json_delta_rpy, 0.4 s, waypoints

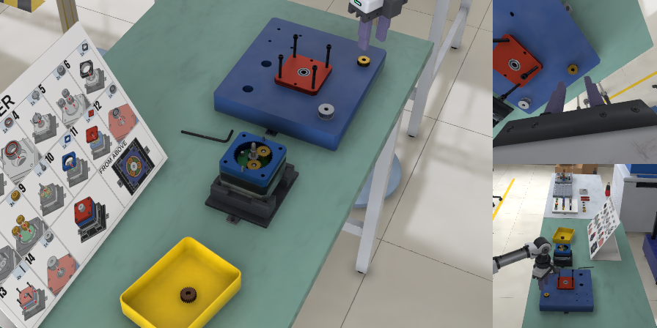R 690 -124 113, 0 1 -100, -29 -96 -1, 36. Camera 203 979 1024, 39 -55 -73, -81 -59 1

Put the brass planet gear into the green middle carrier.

{"arm": {"position": {"x": 0.7, "y": -4.4, "z": -4.0}, "rotation": {"roll": -0.2, "pitch": -0.1, "yaw": 0.1}}}
